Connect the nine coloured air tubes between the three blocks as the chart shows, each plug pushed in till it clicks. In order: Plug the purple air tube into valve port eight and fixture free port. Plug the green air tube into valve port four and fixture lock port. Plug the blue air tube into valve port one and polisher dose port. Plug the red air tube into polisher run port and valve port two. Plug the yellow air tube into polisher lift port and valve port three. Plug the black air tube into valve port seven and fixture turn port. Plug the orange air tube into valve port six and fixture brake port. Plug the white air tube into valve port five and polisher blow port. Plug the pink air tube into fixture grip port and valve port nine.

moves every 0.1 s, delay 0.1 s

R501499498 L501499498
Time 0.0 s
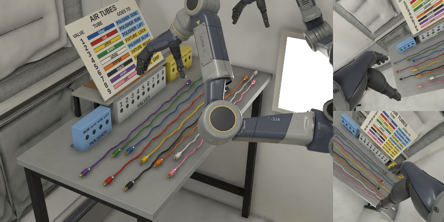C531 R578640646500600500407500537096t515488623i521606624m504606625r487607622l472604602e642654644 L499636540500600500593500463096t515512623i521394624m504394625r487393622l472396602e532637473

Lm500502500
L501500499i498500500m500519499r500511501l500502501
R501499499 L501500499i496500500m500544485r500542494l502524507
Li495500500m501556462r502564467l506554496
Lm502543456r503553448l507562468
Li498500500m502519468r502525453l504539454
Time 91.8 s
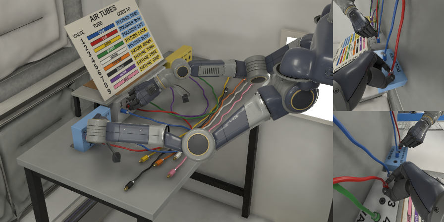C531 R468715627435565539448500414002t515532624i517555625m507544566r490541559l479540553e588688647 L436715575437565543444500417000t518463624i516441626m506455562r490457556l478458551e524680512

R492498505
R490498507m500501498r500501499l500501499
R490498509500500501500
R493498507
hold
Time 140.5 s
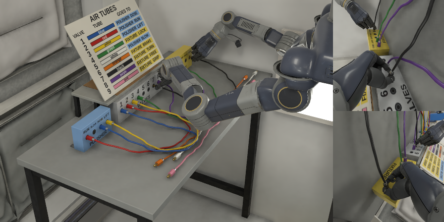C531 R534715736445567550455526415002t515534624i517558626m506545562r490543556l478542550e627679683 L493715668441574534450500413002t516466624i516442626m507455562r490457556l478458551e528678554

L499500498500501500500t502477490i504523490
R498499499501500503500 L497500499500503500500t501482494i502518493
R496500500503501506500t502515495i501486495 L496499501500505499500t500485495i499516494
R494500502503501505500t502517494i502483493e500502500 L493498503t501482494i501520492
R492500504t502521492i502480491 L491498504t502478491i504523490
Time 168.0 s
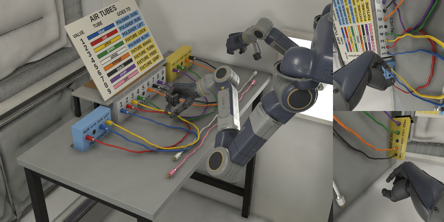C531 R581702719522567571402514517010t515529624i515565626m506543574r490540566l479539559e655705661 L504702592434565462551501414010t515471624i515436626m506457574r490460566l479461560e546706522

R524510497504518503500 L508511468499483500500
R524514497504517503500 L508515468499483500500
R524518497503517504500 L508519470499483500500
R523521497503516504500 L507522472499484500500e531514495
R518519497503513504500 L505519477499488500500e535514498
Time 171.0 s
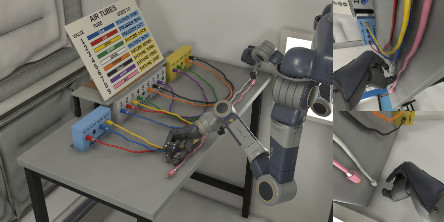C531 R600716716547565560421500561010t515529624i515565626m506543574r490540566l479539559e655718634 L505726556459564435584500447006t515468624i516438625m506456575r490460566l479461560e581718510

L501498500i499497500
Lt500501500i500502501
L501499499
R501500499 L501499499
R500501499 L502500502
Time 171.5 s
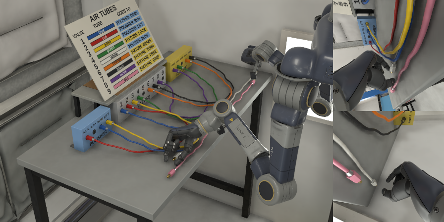C531 R600716716547565560421500561010t515529624i515565626m506543574r490540566l479539559e655718634 L505725556459564435585500447012t515472624i515434626m506457574r490460566l479461560e581718510

R500503499 L504500505
R500505498 L506500508
R500506497 L506499509
R500506497501501500500 L507499510
R500505498 L507499509e516503519
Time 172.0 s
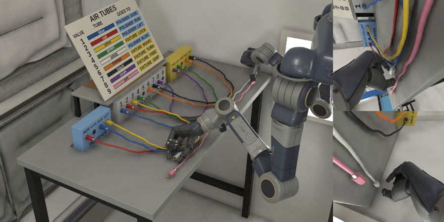C531 R600718716547564560421500562010t515529624i515565626m506543574r490540566l479539559e653718631 L507725560459564435585500447012t515472625i515434626m506457574r490460566l479461560e585720516

R500506498500501500500 L506499510e531503530
R500507498 L506500509e541500537
R500510498 L505501506e528498526
R501512498 L504503504e511499508
R501511498 Le504499503
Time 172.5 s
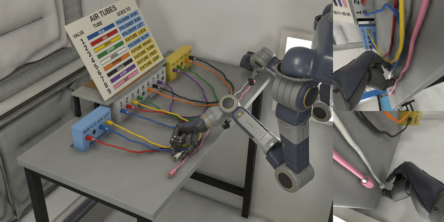C531 R600723715548564560422500563010t515529624i515565626m506543574r490540566l479539559e652719627 L510725564459564435585500447012t515472624i515434626m506457574r490460566l479461560e599720528

R500508498 L500502499e505499504
R500504499 L501501499e504500503
hold
Lt501500500
hold
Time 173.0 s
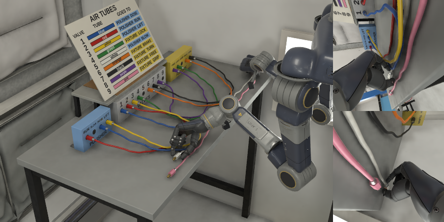C531 R600726715548564560422500563010t515529624i515565626m506543574r490540566l479539559e651720623 L510726564459564435585500447012t514472624i515434626m506457574r490460566l479461560e601720530

hold
Li500501500
R501500500
R501501500t501501500i500499499 Lt502500500i500501499
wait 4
Rt501505500i500497501 Lt501495500i500502501
hold
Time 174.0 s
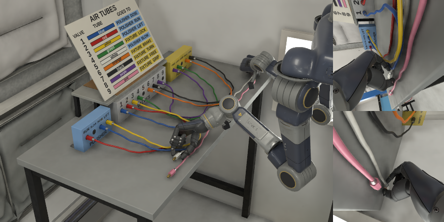C531 R600726715548564560422500562009t514529624i515564625m506544574r490540566l479539559e651720623 L510726564459564435585500447011t514472624i515435625m506456575r490460566l479461560e601720530

Rt501505500i501496500 Li500503500
Rt501505500i501493500 Lt500495500i500506500
Rt500505500 Li501506500
Rt500501500i500497500 Lt501496500i501506500
R501502500t501509497i502490496m500500499r500500499 L501500499t501500500i501506500
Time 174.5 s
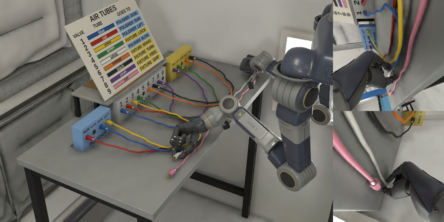C531 R599726715548564560422500562002t515534625i515561627m506543574r490540566l479539559e651720623 L510726565459564435584500446003t515465625i515438626m506456575r490460566l479461560e601720530

Rt502517493i503482492m500500497r500500497l500500498 Lt501491497i502512496m500500499r500500499l500500499
Rt503523490i505476489l501500497 Lt502482494i504520493m500500497r500500497l500500497
Rt502521491m500500497r500500497 Lt503474490i505526488
Rm500500497r500500497l501501497 Lm500500497r500500497
Rt502521492m500500497r500500497 Li504525489m500500497r500500497l501500497
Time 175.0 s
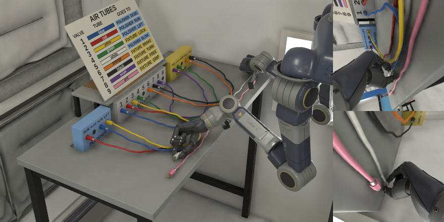C531 R599726715548564560422500562000t515537624i515560626m507544571r490540563l479539556e651720623 L510725564459564435585501447000t515464624i516441626m506456572r490460564l479461557e601720530

Rm500500497r500500497l500500498 Lm500500497r500500497
Rm500500497r500500497l500500498 Lt502478492i504523491m500500497r500500497
Lt503476490i505525489m500500497r500500497l500500498
Rm500500497r500501497l500501498 Lm500500497l500500498
R501500499 L500500500m500500497r500499497l500499498
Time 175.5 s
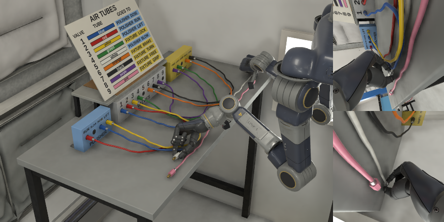C531 R599726715548564560422499562000t515537624i516560626m507544567r490540559l479540553e651720623 L510725564459564435585500447000t515464624i516441626m506456568r490460559l479461554e601720530

R501497499m500500497 L500496499t502480492i504522491m500500497
R501493499m500501498r499501499l500501499 L501492499t502482493i504520492m500500497l500499499
R501488499t501515495i503483494m500501498 L501488499t501489497i502513496r499499499l500499499
R501489499t501509497i502489496r500501499l500501499 L501489499m500499498
R501494499r500502499 L501494499r500499499l500499499
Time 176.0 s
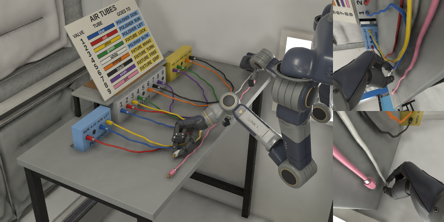C531 R599723715548564560422500562001t515536624i516559626m507545563r490542557l478541551e652719626 L510722564459564435585500447001t515464625i517441626m506456564r490459557l479459552e603719533

Lr500499499
R501499499
hold
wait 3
L500500499
hold
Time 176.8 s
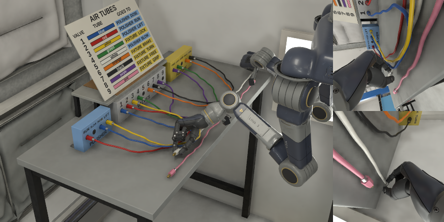C531 R600722715548564560422500562002t515535624i516559625m507545563r490543556l478542551e652719627 L510721564459564435585500447002t515465625i516441626m506455562r490458556l478458551e603719534

hold
L501500499
R500497499t501513496i502486496 L501498499t502484495i503516494r500499500
R498493498t501514495i502486495 L499494500i503517494
R493487497500498500500i502485495 L495487501501502501500
R484478495500495499500 L489477504502505504500t502483495
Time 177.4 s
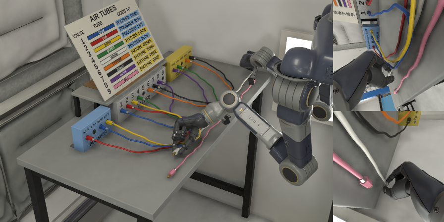C531 R599721715548564560422500563001t515536624i516559626m507545563r490543556l478542551e653719629 L510720565459564435585500447002t515465625i516441626m506455562r490458556l478458551e604718536

R474471493499492499500e499485550 L482468506503508506500
R464468490498489499500e490480556 L476463508503510508500t502480493i503520492
R459468487499488498500t502515495i503484494e481479551 L472463509503512509500t502477491i504523490e500487540
R457472485499487498500t501514496i502485495e475479542 L470465508503513509500t503474489i505526488e501483545
R459477485498487499500e475481532 L472470507503513509500t504471487i506529486e496484537
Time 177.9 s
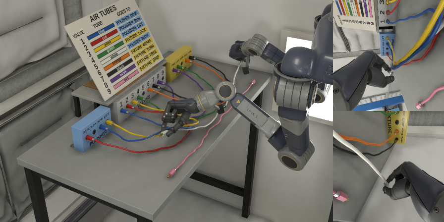C531 R583706712539564566413503549001t515536624i516559626m507545563r490543556l478542551e650711654 L499704570443562446575512434001t515465625i516442626m506455562r490457556l478458551e606714553

R466484485498488499500e479485521 L477478505502511508500t504468485i506531484e494487526
R472489486499489499500e484489514 L482484504501510507500t505467484i507532483e500478535
R475491488499491500500e485490511 L486488503500508506500e508458552
R483494492500494500500 L493493501t505467485e508462542
Le503483516
